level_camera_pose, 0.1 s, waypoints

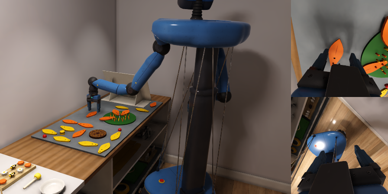R 436 759 1960, 0 100 0, 91 0 41, 94. L -371 726 1811, 1 100 0, 93 -1 -36, 70. Base. Camera 1527, 1 32 95, 100 -4 0
R609690740500600500591500541094 L407682703501600500593499464070 B500500500

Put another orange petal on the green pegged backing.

L405682702501600500592499460070
